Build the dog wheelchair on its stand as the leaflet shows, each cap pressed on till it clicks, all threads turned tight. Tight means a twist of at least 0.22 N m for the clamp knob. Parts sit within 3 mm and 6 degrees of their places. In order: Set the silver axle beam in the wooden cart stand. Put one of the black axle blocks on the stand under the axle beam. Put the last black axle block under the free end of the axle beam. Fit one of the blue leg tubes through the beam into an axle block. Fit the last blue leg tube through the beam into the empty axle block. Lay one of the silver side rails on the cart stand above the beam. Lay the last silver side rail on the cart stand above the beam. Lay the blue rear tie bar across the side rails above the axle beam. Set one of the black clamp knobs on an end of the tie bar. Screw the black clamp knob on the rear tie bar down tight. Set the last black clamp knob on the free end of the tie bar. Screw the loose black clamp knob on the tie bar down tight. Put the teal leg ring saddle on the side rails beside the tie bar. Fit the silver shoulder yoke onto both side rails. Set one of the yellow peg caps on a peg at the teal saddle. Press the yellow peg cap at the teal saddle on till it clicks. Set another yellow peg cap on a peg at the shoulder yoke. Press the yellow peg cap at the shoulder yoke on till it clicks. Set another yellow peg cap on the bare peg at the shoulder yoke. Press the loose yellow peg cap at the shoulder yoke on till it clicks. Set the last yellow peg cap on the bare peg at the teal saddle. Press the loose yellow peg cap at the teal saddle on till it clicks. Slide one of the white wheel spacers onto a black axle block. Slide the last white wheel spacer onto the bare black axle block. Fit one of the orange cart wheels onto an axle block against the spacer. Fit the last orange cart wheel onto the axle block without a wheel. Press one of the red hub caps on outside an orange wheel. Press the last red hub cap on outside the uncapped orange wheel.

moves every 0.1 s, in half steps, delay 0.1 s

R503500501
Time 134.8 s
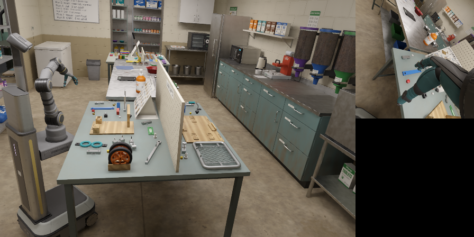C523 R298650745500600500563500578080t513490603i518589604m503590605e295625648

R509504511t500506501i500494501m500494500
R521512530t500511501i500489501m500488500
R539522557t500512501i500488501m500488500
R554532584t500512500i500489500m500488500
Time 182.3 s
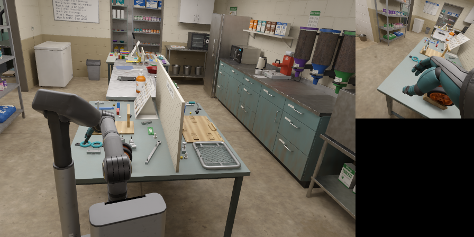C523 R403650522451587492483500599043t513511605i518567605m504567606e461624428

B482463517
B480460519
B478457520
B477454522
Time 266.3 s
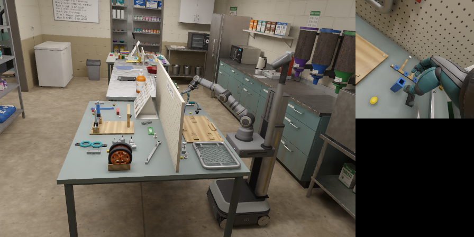C523 R531680788501598482400500491037t513514605i518565605m503564606e611652749

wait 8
R499498498
hold
hold
R500520494
R500540489
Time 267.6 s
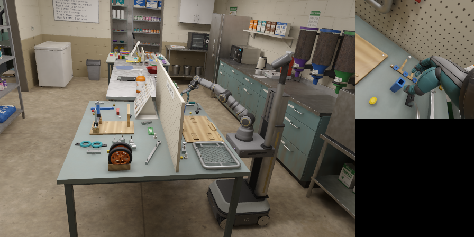C523 R531680788501598483400500492037t513514605i518565605m503564606e611651748

R500554485
R501556487
R502552488
R501546491
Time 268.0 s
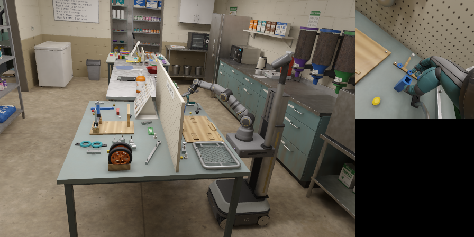C523 R531690786501598483400500492037t513514605i518565605m503564606e612648744

R501532493
hold
hold
hold
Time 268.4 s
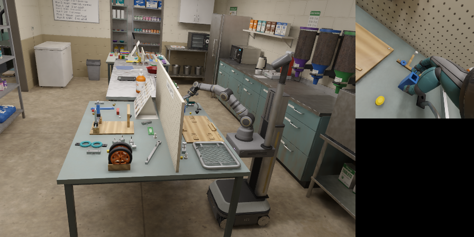C523 R531694785501598483400500492037t513514605i518565605m503564606e612647743

hold
Rt500505500i500495500m500494500
hold
Rt500505500i500495500m500494500
Rt500505500i500495500m500494500
Rt500504500i500495500m500494500
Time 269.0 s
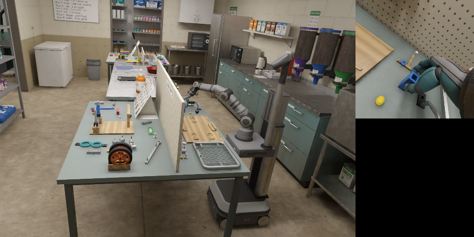C523 R531694785501598483400500492028t513519605i518560605m503559606e612647743

Rt500505500i500495500m500494500
Rt500505500i500495500m500494500
Rt500500499i500495500m500499499
Rt500504499i500499500m500497499
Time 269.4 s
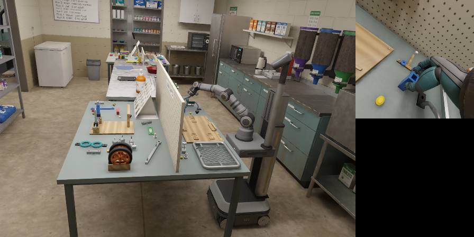C523 R531694785501598483400500492019t513522605i518554606m503553606e612647743

Rt500509498i500497499m501496498
Rt501514497i500495498m501495498
Rt501515496i499493498m500495498
Rm500494498
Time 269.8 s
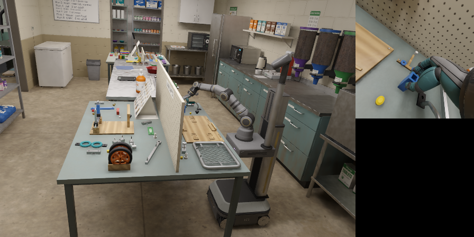C523 R531694785501598483400500492017t513523605i518553605m504553606e612647743

hold
Ri500492497
hold
hold
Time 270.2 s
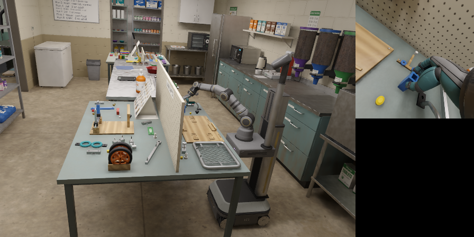C523 R531694785501598483400500492017t513523605i517553605m503553606e612647743

R500476500
R500452500
R503422497
R508408488500502500500
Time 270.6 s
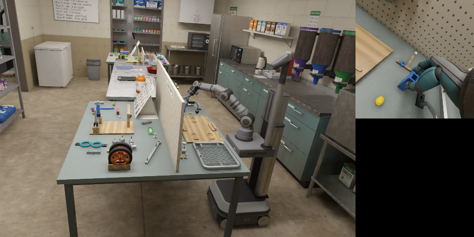C523 R531691785501598483400500492017t513523605i518553605m503553606e612647743

R520398464500504500500
R530396438500508500500
R539408406500512500500
R546422386499514498500
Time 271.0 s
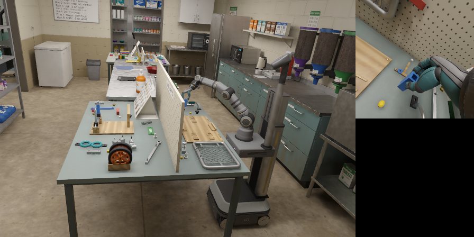C523 R534673779501599483400500494017t513523605i518553605m503553606e618638737

R547436374499516498500
R550440371499516498500
R550442371500516500500
R550442371498516501500
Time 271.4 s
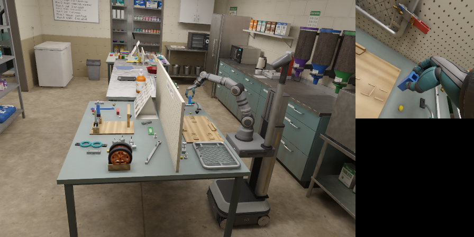C523 R542662758500599483400500504017t513523605i518553605m503553606e635626724

R548442370498516501500
R548442370499516498500
R548442370499516498500
R548442370500516500500
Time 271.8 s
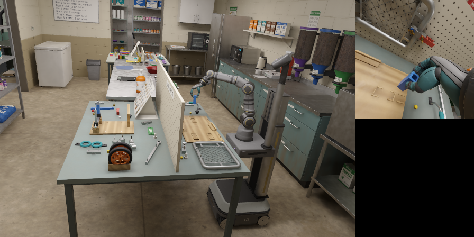C523 R550653737498599483401500513017t513523605i518553605m503553606e652623720

R548442372500516500500
R546442375500516500500
R542448387500516500500
R536456403498514501500
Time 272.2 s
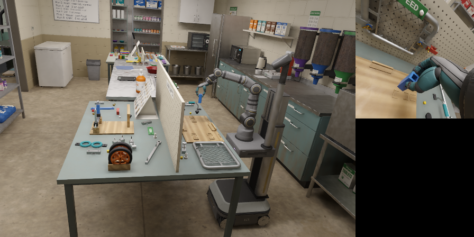C523 R558643716496599484402500522017t513523605i518553605m503553606e661623720

R525468429
R517478452497506499500
R507488475
hold
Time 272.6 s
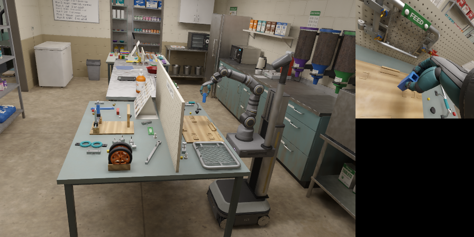C523 R562638705495598483404499527017t513523605i518553605m503553606e662623719

hold
hold
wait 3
R497500503
hold
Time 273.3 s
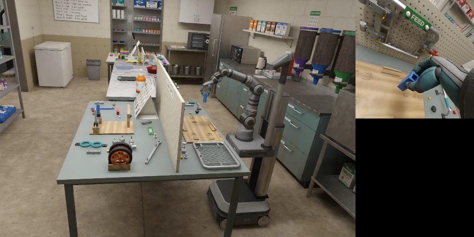C523 R563638703495598483404500528017t513523605i518553605m503553606e662623719

hold
hold
R498500501
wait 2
B498504498
B495511495
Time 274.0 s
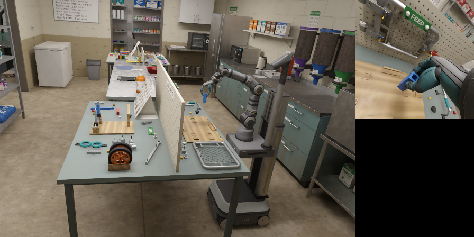C523 R563638703495598483404500528017t513523605i518553605m503553606e662623719

B491520491
B488528487
B485535483
B482542480
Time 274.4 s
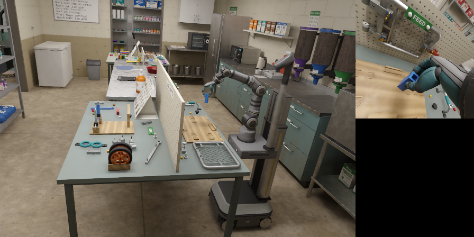C523 R566638700495598483405500530017t513523605i518553605m503553606e666623712

B479549478
B477555475
B475559472
B474563471
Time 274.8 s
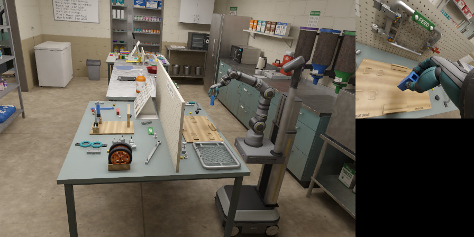C523 R578638686494598483407500537017t513523605i518553605m503553606e680623689

Rt500513496i500493498m500493497 B473565470
B473567469
B472567468
B472567469
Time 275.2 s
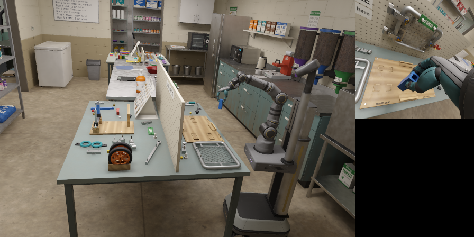C523 R591638669492598484411500545017t513523604i518553605m503552606e693623662

B473566470
B474563471
B475559472
B477554474
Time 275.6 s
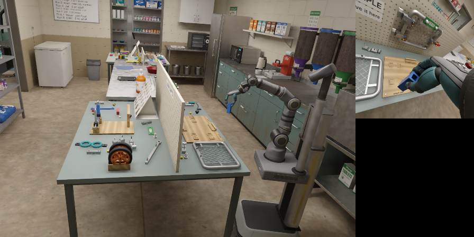C523 R601638650491598485415500553017t513523604i518553605m503552606e702623636

B480549477
B482542480
B485535484
B488528487
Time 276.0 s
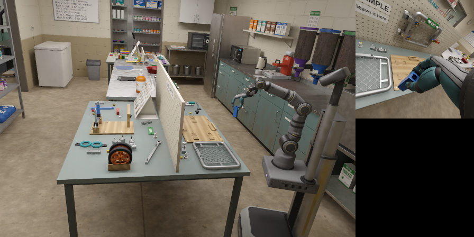C523 R608638637490598486419500558017t513523604i518553605m503552606e708623617

B492520491
B495511494
B498504497
B498504496
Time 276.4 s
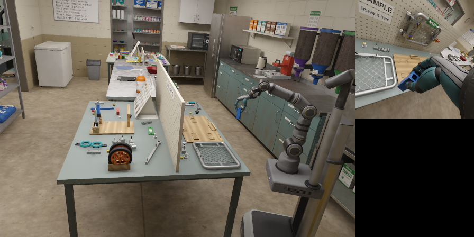C523 R611638632489598486420500560017t513523604i518553605m503552606e709623611

B497508491
B495514485
B494519479
B492524473
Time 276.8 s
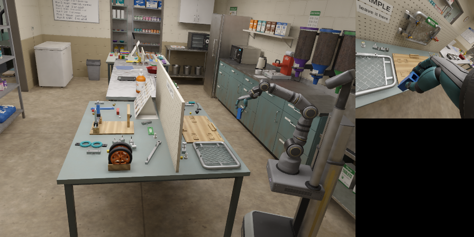C523 R612638631489598486422500562017t513523604i518553605m503552606e710623606

B491529468
B489534463
B488539458
B487543452
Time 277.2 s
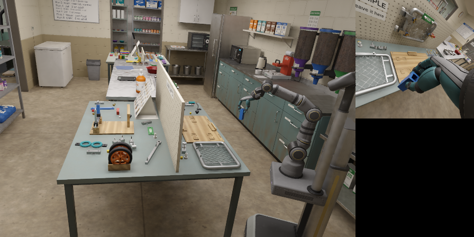C523 R616638628488598487428500570017t513523604i518553605m503552606e711623593

B486548447
B485552443
B483555440
B483558436
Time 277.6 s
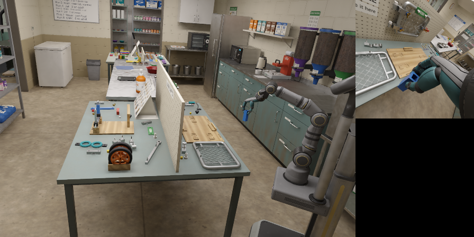C523 R621638623486598489440500580017t513523604i518553605m503552606e709623572

B482562432
B482565429
B481567426
B481570424
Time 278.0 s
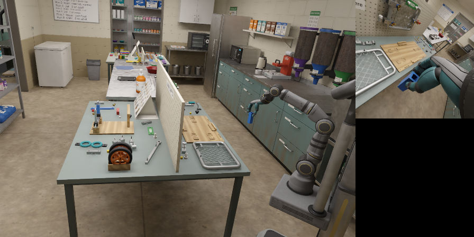C523 R626638615484598492455500589017t513523604i518553605m503552606e705623553

B480572422
B480573420
B480574419
B480574418
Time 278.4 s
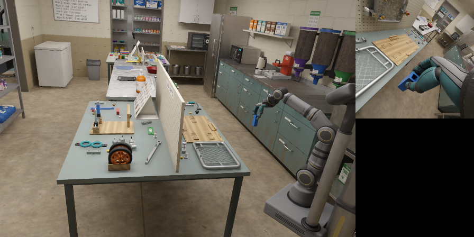C523 R631638603483598496479500598017t513523604i518553605m503552606e690623520

B480575418
B480575418
B480575419
B480573420
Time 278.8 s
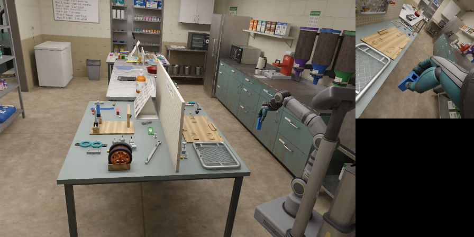C523 R633638593482598500500500600017t513523604i518553605m503552606e675623502

B480572421
B480570422
B481569424
B480567426
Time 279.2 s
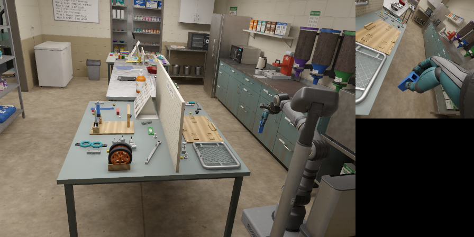C523 R630637579483598505525499597017t513523604i518553605m503552606e646623481

B480565429
B483560434
B484557438
B485553441
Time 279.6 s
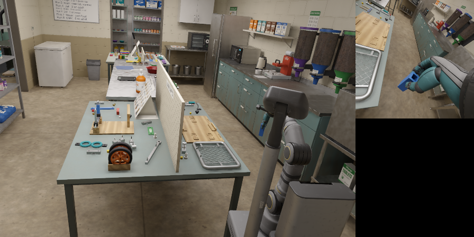C523 R629638571484598507542500591017t513523604i518553605m503552606e629623473

B486550445
B487546450
B488542455
B489537459
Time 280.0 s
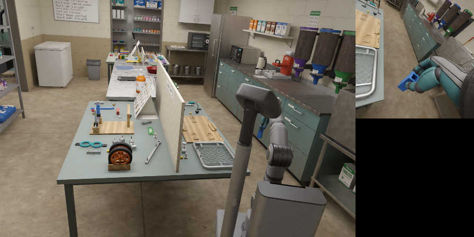C523 R625638564486598510558500582017t513523604i518553605m503552606e605623466

B490532464
B491527470
B492522476
B494517481
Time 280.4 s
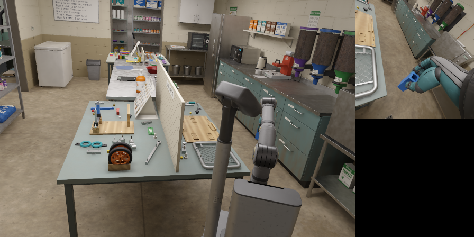C523 R622638559487598512566500575017t513523604i518553605m503552606e594623465

B496512487
B498506493
B499501497
B499501498
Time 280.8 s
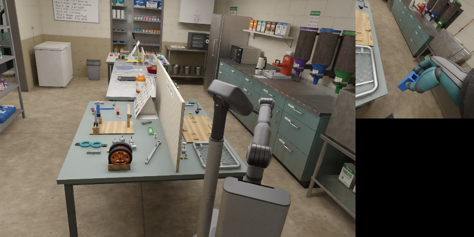C523 R621638559487598512568500573017t513523604i518553605m503552606e590623465

B496504498
B493509497
B490512496
B488516495
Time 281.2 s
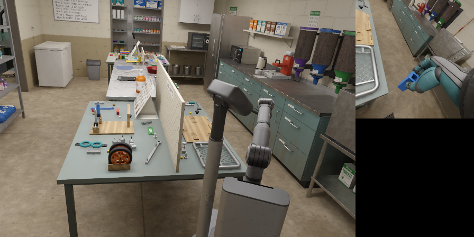C523 R619638557487598512569500573017t513523604i518553605m503552606e586623462

B485520495
B481525494
B479528493
B477530491
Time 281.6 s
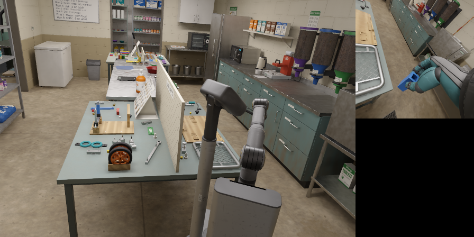C523 R612638553487598512570500572017t513523604i518553605m503552606e578623458

B475533490
B472536490
B471538489
B469541488
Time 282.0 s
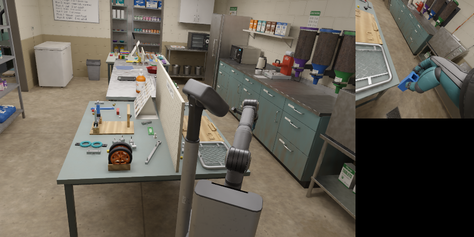C523 R598638547487598513572500570017t513523604i518553605m503552606e562623453

B467543487
B465546487
B463548486
B461551485
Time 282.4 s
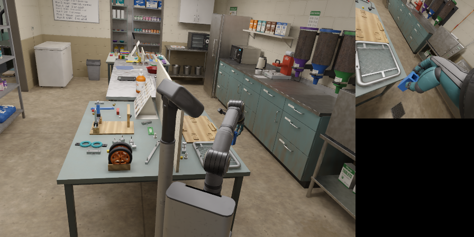C523 R578638538488598513574500567017t513523604i518553605m503552606e535623445

B460553485
B459555484
B458556484
B456557483
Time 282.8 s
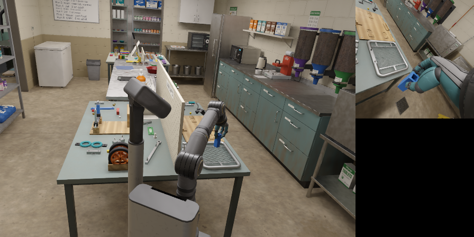C523 R558638531489598514577500564017t513523604i518553605m503552606e515623440

B455559483
B455560482
B454561482
B453562482
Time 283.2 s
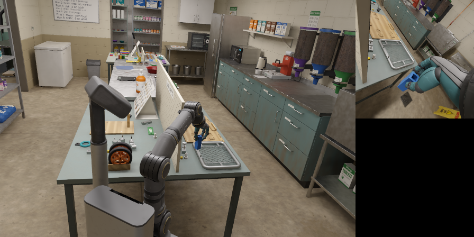C523 R529638521489598514580500559017t513523604i518553605m503552606e477623432

B453563482
B453563482
B453563482
B452563481
